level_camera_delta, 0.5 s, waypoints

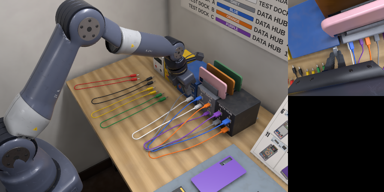R 102 690 802, 26 96 15, 50 0 -87, 12. Camera 771, -6 66 75, 100 9 0

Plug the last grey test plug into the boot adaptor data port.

R509499505500500500488
